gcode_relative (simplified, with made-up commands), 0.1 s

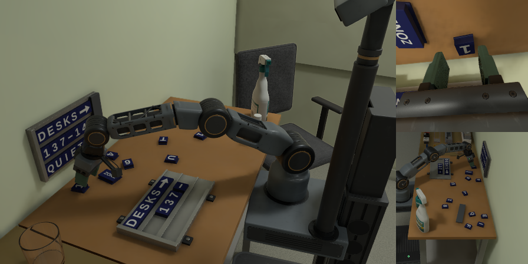R 685 263 56, 37 1 -93, 0 100 1, 48. Base. Camera 111 970 690, 24 -84 -49, -96 -27 0

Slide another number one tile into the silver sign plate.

G91 G1 X3.6 Y0.8 Z-3.6 A-0.3 B-0.5 C0.2 S48.0
